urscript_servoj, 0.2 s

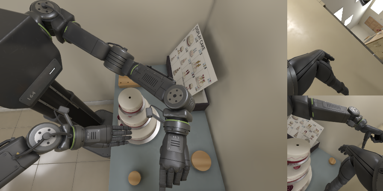R joints -54 137 48 135 44 -38 97, 440 -66 475, 3 23 -97, 91 40 13, 81, tips 13 -27 93, 18 106 93, 4 107 95, -11 107 91, -25 103 73. L joints 67 -3 -33 48 99 -57 -62, 646 -133 558, 12 -70 -70, -13 69 -71, 59, tips 12 11 103, 13 -86 105, 5 -37 63, -8 -34 55, -18 -33 50. Torso joints 926. Base. Camera 617 -114 953, -23 40 -89, 92 37 -7
servoj([-0.9496, 2.3887, 0.8310, 2.3588, 0.7707, -0.6664, 1.6925]) # right
rq_move(0) # right
set_thumb([0.013, -0.027, 0.093]) # right
set_index([0.018, 0.106, 0.093]) # right
set_middle([0.004, 0.107, 0.095]) # right
set_ring([-0.011, 0.107, 0.091]) # right
set_little([-0.025, 0.103, 0.073]) # right
servoj([1.1633, -0.0496, -0.5804, 0.8378, 1.7247, -1.0025, -1.0902]) # left
rq_move(67) # left
set_thumb([0.012, 0.011, 0.103]) # left
set_index([0.013, -0.086, 0.105]) # left
set_middle([0.005, -0.037, 0.063]) # left
set_ring([-0.008, -0.034, 0.055]) # left
set_little([-0.018, -0.033, 0.050]) # left
set_torso([0.926])
set_base([0.000, 0.000, 0.0000])

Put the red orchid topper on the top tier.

servoj([-0.9477, 2.3891, 0.8310, 2.3589, 0.7728, -0.6660, 1.6918]) # right
servoj([1.1622, -0.0511, -0.5743, 0.8400, 1.7172, -1.0042, -1.0877]) # left
set_thumb([0.012, 0.010, 0.103]) # left
set_index([0.013, -0.088, 0.104]) # left
set_middle([0.005, -0.037, 0.062]) # left
set_base([0.000, 0.000, -0.0001])
